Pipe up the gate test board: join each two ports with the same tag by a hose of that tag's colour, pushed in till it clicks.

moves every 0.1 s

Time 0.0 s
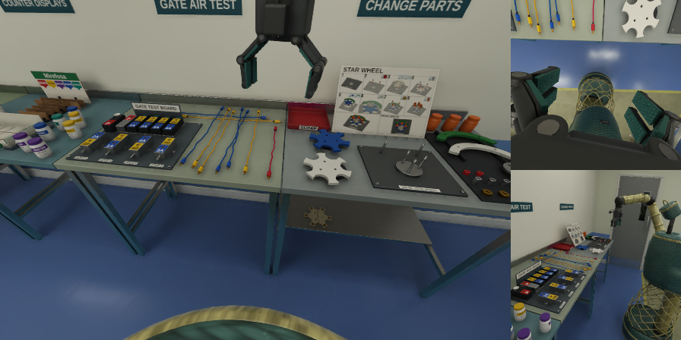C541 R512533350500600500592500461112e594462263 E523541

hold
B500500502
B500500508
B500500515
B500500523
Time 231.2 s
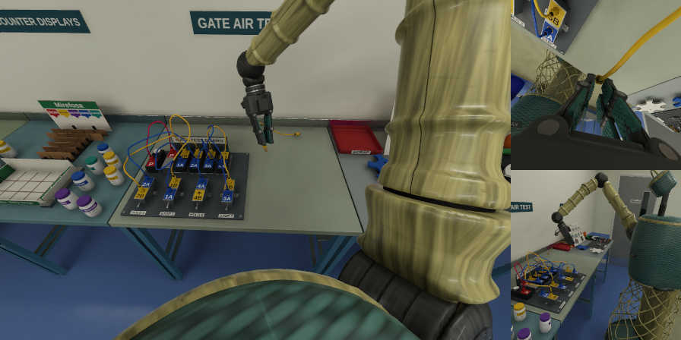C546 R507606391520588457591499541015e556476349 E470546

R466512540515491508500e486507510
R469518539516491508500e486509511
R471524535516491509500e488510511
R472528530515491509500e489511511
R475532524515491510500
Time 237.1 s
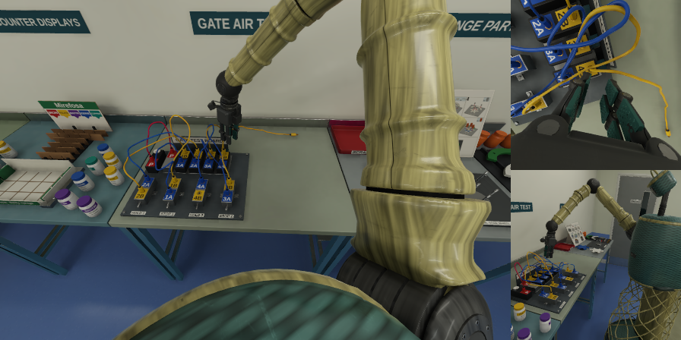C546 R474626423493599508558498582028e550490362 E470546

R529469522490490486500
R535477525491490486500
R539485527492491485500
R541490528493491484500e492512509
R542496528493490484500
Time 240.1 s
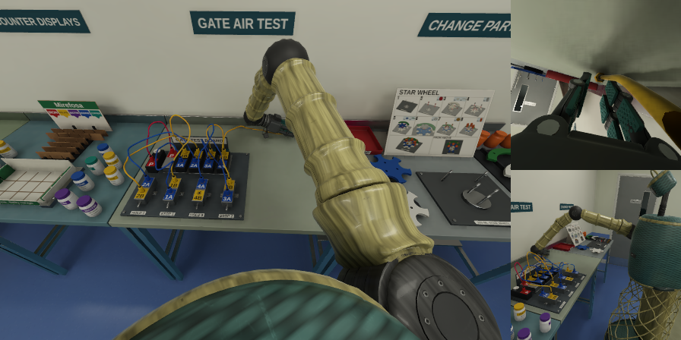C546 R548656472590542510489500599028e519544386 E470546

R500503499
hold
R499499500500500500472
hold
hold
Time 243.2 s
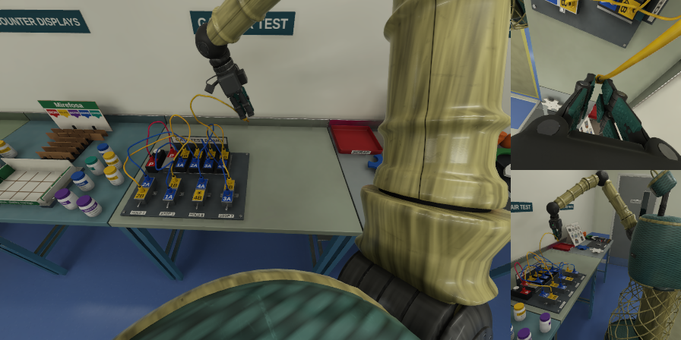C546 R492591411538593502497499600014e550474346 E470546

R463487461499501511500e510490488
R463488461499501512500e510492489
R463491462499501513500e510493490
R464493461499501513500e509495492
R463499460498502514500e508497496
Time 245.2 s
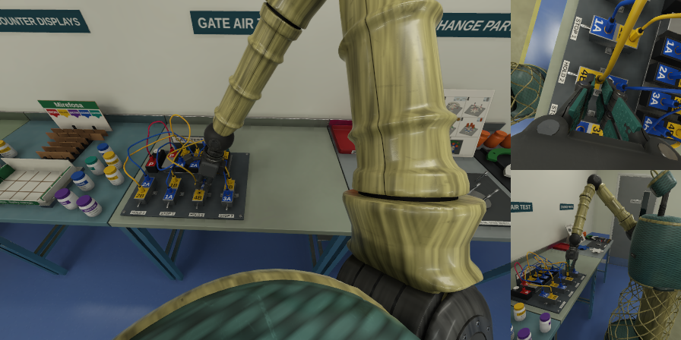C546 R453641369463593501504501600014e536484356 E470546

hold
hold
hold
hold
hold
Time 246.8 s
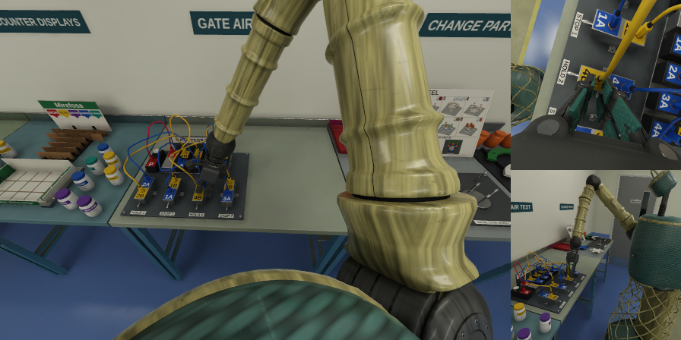C546 R453646368462592501504501600014e529486358 E470546

hold
hold
R500510500
R500515500
R500519499
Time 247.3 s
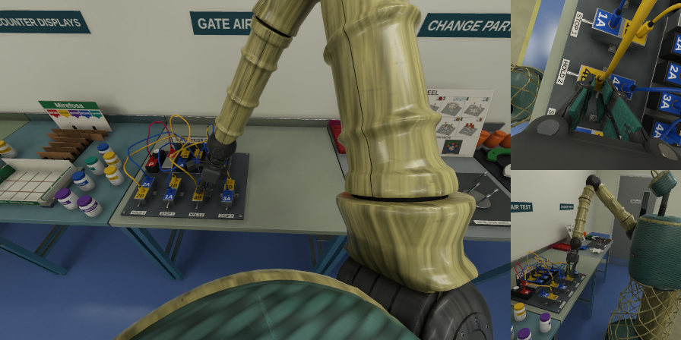C546 R453647368460592501503500600014e528486358 E470546

R500520499
hold
R500518499
hold
hold
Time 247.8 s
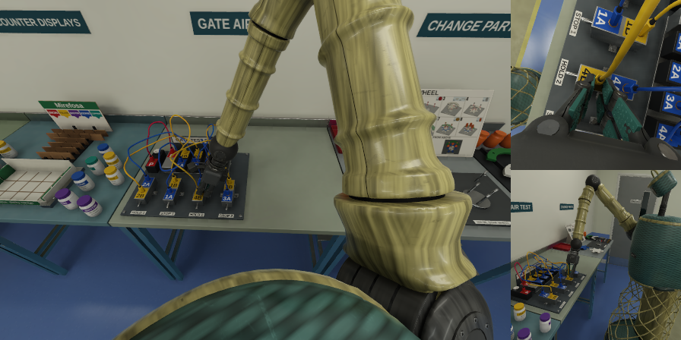C546 R453649368459591501504500600015e526487358 E470546

R501508499
R501502499
R501499499
R500497499
R500497499
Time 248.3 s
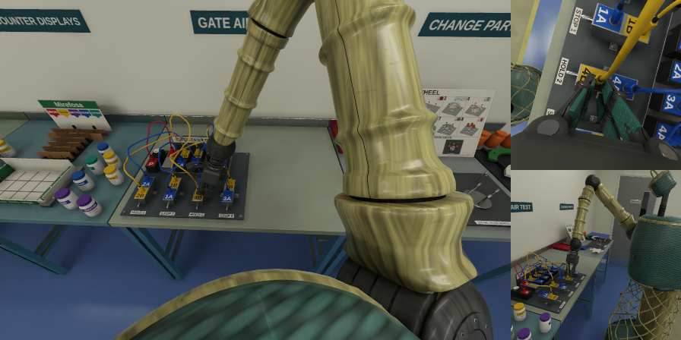C546 R453648368462593501504501600014e526486357 E470546

hold
hold
R501498499500500501513
R501499499
hold
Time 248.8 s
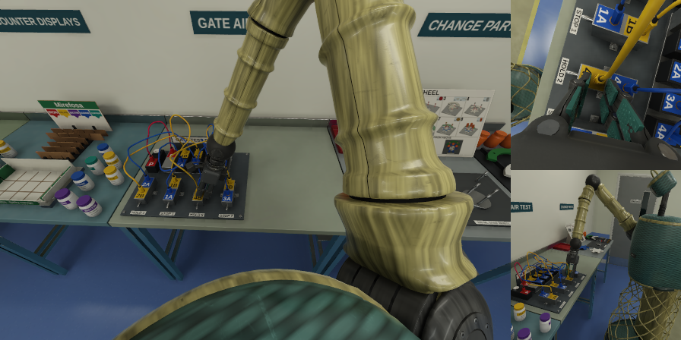C546 R453648368462593501504500600027e526486357 E470546

hold
R500497500
R500492500
R500484499500500499500
R501476499500500498500
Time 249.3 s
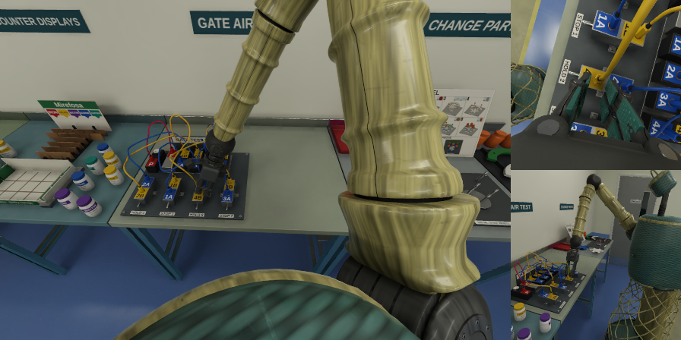C546 R453643367463593501504501600028e530484356 E470546

R502466500500500496500e536488493
R505458500500500496500e544487491
R510452500500500495500
R515451499500500495500
R520452498500500494500
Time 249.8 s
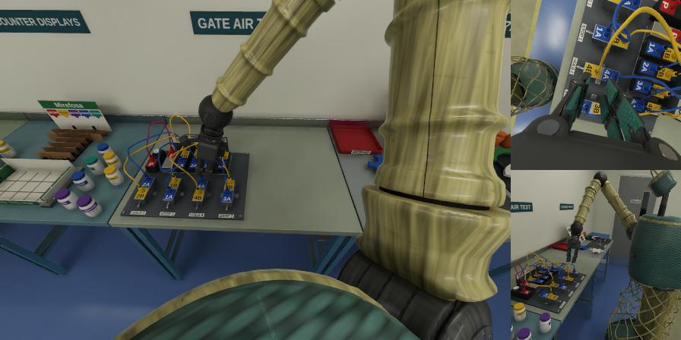C546 R459619368471596501504500600028e553476349 E470546

R526455498499500494500
R532460498499500494500
R538465498500500494500e548494478
R543471498500500494500e548496477
R547476498499500494500
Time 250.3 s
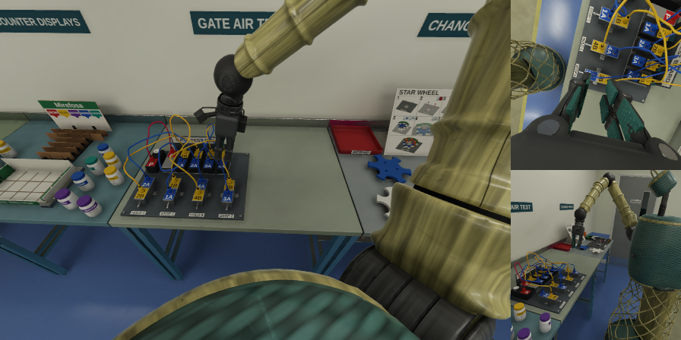C546 R479599367481598501504500600028e580471336 E470546

R549481498499500494500
R549486498500500494500
R538492499500500495500
R525496499500500496500e519503490
R519498499500500496500e525514500
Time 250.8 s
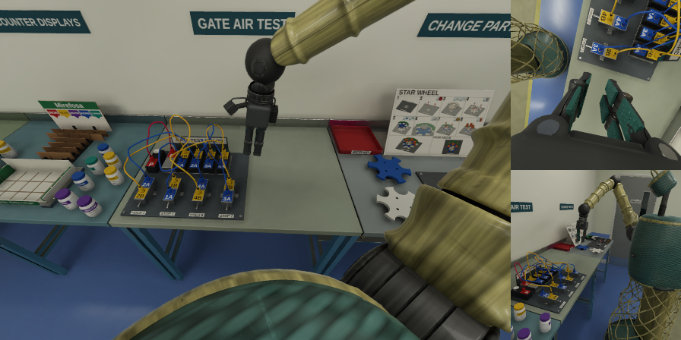C546 R500593366488599501504499600028e600473325 E470546

R519499500e538532511
R519499500500500498500e542540516
R515500500500500498500e533535514
R506500500e515519507
R499500499
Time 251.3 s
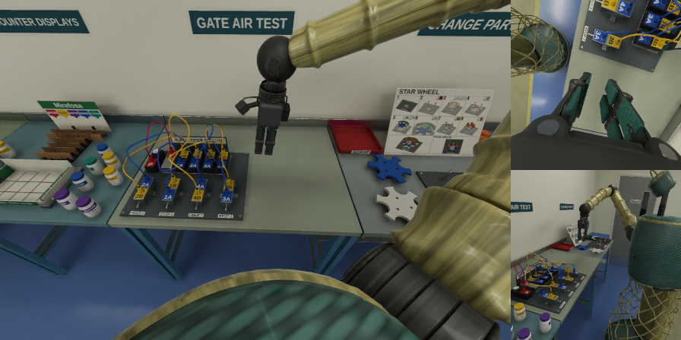C546 R506593366491600501504499600028e616489330 E470546

hold
hold
hold
hold
R500500500
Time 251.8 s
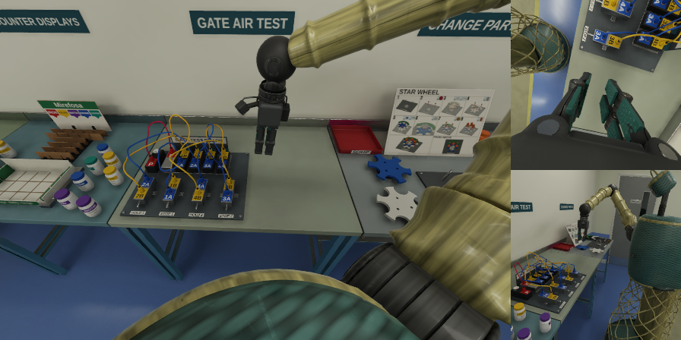C546 R506593366491600501504499600028e617488330 E470546

R500500499
hold
hold
hold
hold
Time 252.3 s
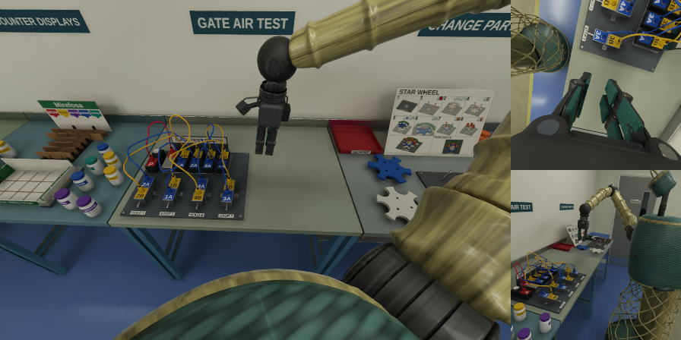C546 R507593366491600501504499600028e617489330 E470546

hold
hold
hold
hold
hold
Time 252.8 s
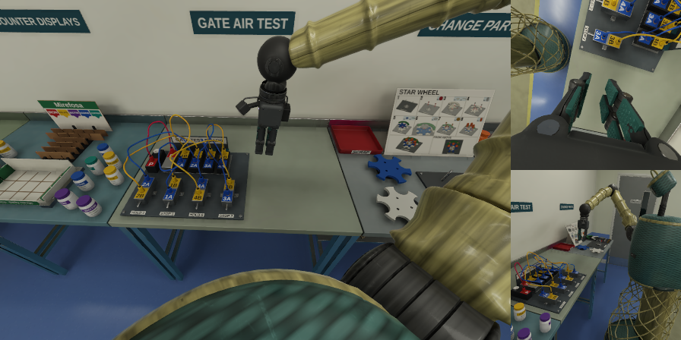C546 R507593366491600501504499600028e617489330 E470546

hold
hold
hold
hold
hold
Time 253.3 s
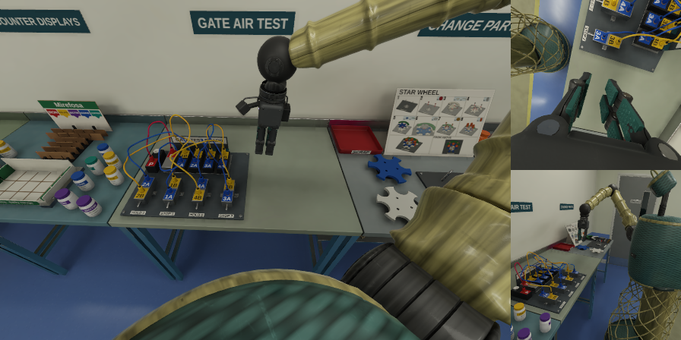C546 R507593366491600501504499600028e617489331 E470546

done
